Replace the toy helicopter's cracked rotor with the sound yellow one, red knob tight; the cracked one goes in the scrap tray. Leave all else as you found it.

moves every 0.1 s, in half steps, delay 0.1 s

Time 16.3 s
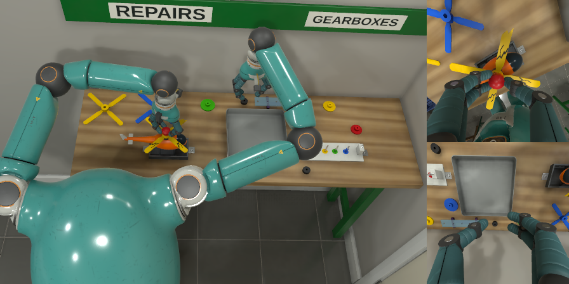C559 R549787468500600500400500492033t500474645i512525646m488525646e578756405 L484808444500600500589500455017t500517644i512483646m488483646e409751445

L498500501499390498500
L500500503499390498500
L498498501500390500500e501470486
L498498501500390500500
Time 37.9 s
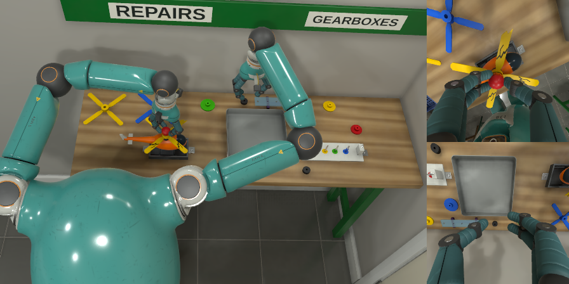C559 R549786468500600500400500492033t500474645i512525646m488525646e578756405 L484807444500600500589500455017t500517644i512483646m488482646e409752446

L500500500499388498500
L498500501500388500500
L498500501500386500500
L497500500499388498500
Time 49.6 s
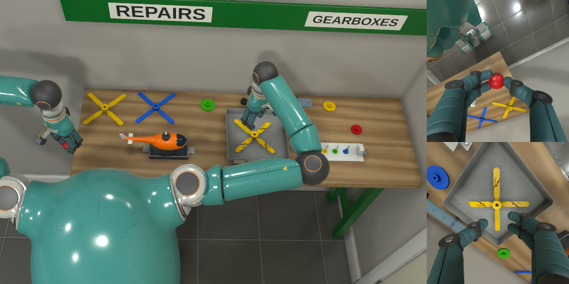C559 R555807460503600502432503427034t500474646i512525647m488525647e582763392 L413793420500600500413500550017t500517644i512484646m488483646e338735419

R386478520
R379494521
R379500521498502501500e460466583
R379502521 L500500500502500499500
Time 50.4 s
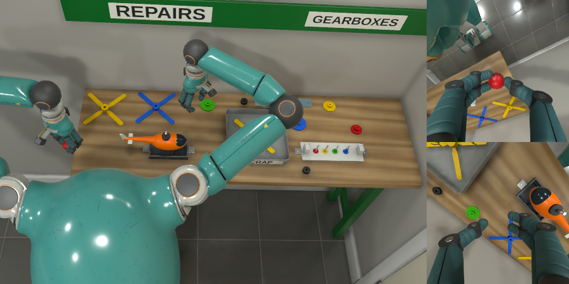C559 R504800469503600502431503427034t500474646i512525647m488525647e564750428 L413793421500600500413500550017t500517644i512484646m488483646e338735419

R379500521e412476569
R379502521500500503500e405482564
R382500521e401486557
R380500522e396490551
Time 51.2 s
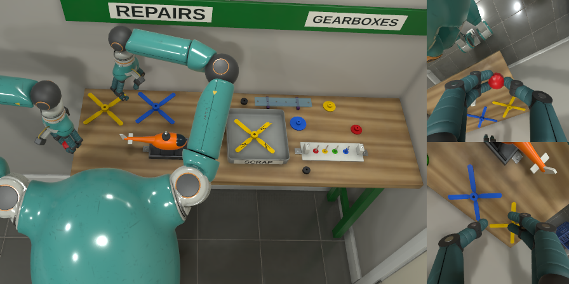C559 R450800479501600500430501428034t500474646i512525647m488525647e519743453 L413793421500600500413500550017t500517644i512484646m488483646e338735419

R402552517e405532520
R434574511e436540517
R464586507e468540514 L500500500
R487580503
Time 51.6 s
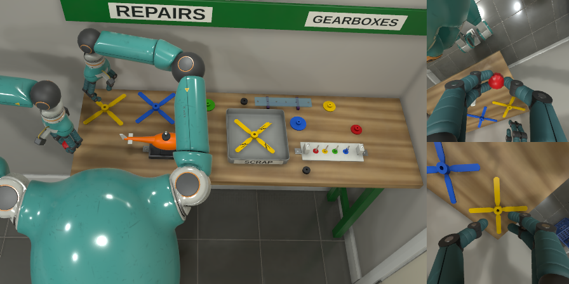C559 R429810482501600500430500428034t500474646i512525647m488525647e498749458 L413793421500600500413500550017t500517644i512484646m488483646e338735419

R497560500
R500530500
R500510500
hold
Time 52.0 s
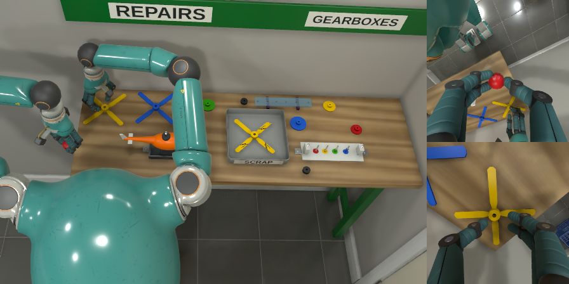C559 R427824483501600500430500428034t500474646i512525647m488525647e497755460 L413793421500600500413500550017t500517644i512484646m488483646e338735419

hold
hold
R507514505
R512528508
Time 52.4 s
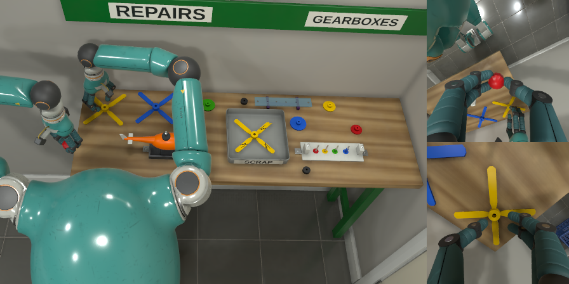C559 R427824483500600500430501428034t500474646i512525647m488525647e497755460 L413793421500600500413500550017t500517644i512484646m488483646e338735419

R510532505498502501500
R504526502
R500518500500500500500
R500514500
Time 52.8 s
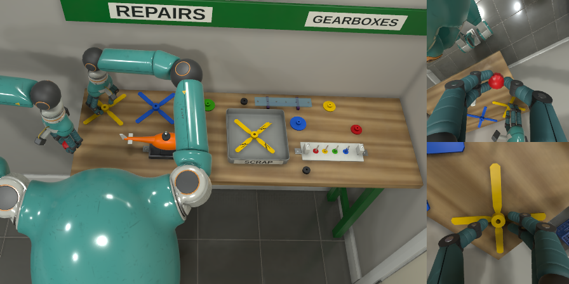C559 R429830484500600500429500429034t500474646i512525647m488525647e498759461 L413793421500600500413500550017t500517644i512484646m488483646e338735419

hold
R500504500
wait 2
R500502500t500505500i500495500m500495500
hold
R500500500t500505500i500495500m500495500
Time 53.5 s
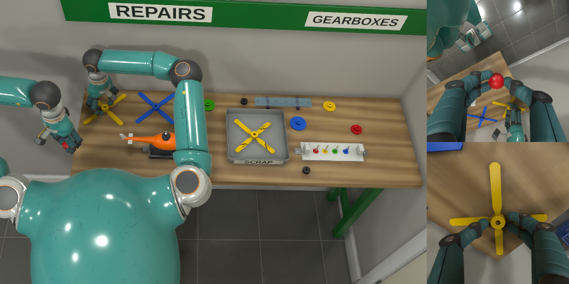C559 R429831484500600500430500429030t500476646i512523647m488523647e498759461 L413793421500600500413500550017t500517644i512484646m488483646e338735419

Rt500505500i500495500m500495500
Rt500505500i500495500m500495500
Rt500505500i500495500m500495500
R500490500t500500499i500495500m500499500e497488497
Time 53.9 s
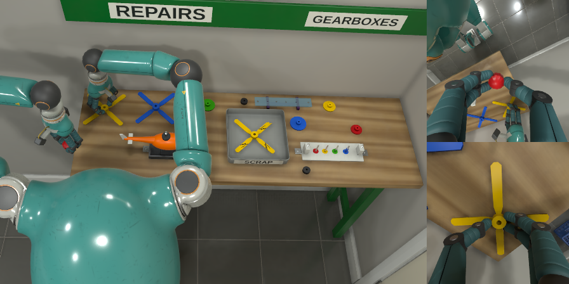C559 R429831484500600500430500429020t500481646i512518647m488518647e498759461 L413793421500600500413500550017t500517644i512484646m488483646e338735419

R500478500t500503499i500498499m500498499
R498462501t500508497i500495498m500495498
R500446500t500513496i500493497m500492497
R500426500m500492497
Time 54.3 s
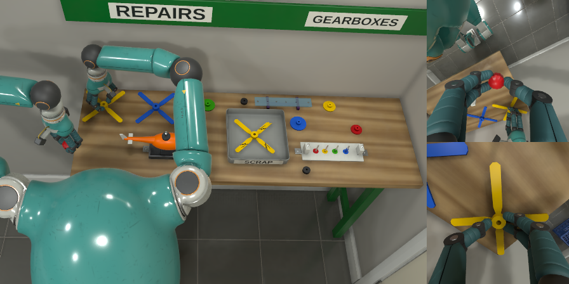C559 R429825484500600500430500429018t500482645i512516647m488517647e498757460 L413793421500600500413500550017t500517644i512484646m488483646e338735419

R503412497i500492497m500491497e503456485
R517408486e514450483
R534416472e536452480
R551442455e560462481
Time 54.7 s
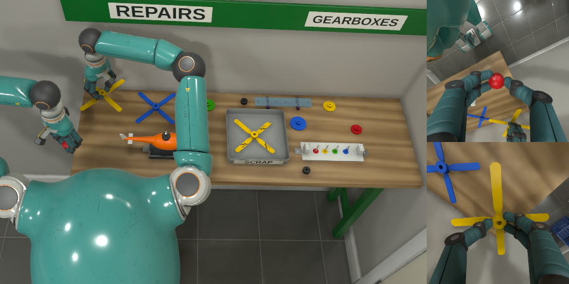C559 R431806482500600500430500429017t500483645i512516647m488517647e500748457 L413793421501600500413500550017t500517644i512484646m488483646e338735419

R566470442e578472481
R575488434e583480480
R575498431e584486476
R575500431
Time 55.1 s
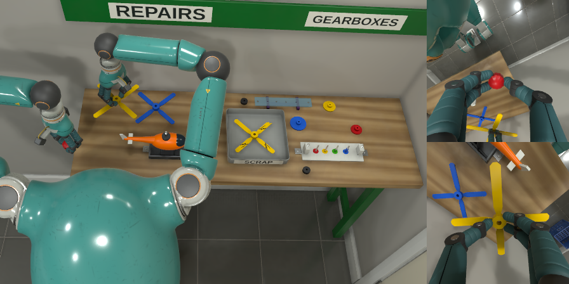C559 R446800468500600501430500429017t500483645i512516647m488517647e516741453 L413793421501600500413500550017t500517644i512484646m488483646e338735419

R575500431
R577502433
R577502433
R571500435e570498456
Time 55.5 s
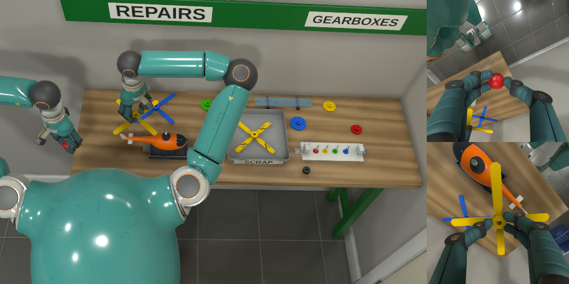C559 R463800453499600501430500429017t500483645i512516647m488517647e535740446 L413793421501600500413500550017t500517644i512484646m488483646e338735419

R564500443e563500457
R552500453e551504465
R537500466e535504473
R519500482
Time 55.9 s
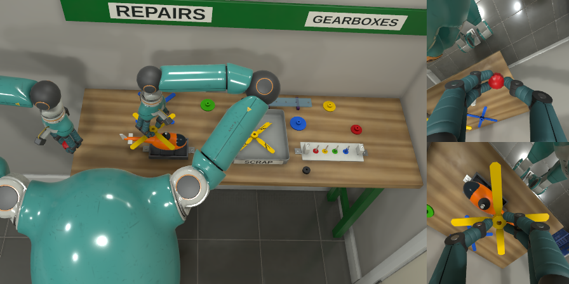C559 R476800442499600501430500429017t500483645i512516647m488517647e549740437 L413793421501600500413500550017t500517644i512484646m488483646e338735419

hold
R500500500499500498500
hold
hold
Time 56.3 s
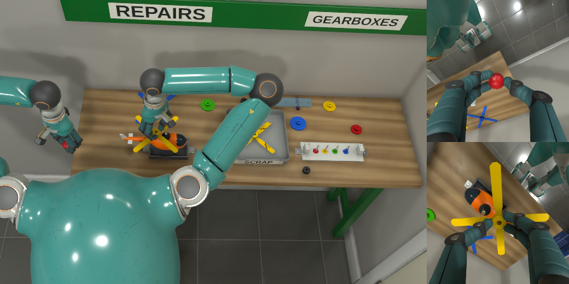C559 R477800440500600500430500429017t500483645i512516647m488517647e551741435 L413793421500600500413500550017t500517644i512484646m488483646e338735419

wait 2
R519502513
R535506523
R535508520
R524510513502500499500
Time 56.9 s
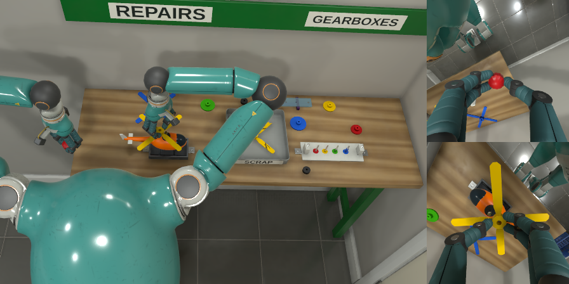C559 R481801443500600500430500429017t500483645i512516647m488517647e555743434 L413793421500600500413500550017t500517644i512484646m488483646e338735419

R512510508
R503512503
R500512500 Lt500476488m500524489
R500510500
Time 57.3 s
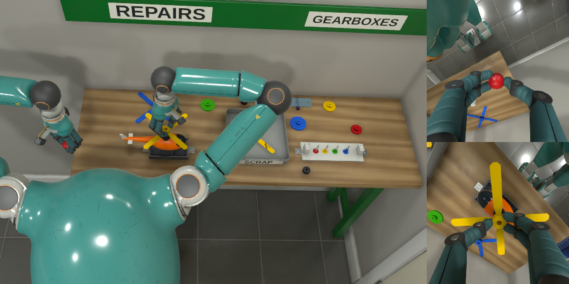C559 R485803445501600501430501429017t500483645i512516647m488517647e557745432 L413793421500600500413500550017t500517644i512484646m488483646e338735419

R500506500
hold
hold
hold
